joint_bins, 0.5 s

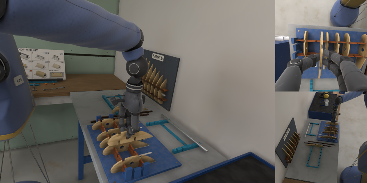R joints 139 59 -131 121 -79 24 47, 614 -396 132, -1 6 -100, -16 99 6, 0, tips 0 -12 176, 15 11 178, -15 11 178. Torso joints 576. Base. Camera 438 -946 497, 32 89 -32, 95 -30 11

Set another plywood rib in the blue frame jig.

125 135 124 129 128 121 122 1 128 128 128 128 128 128 128 128 128 128 128 128 128
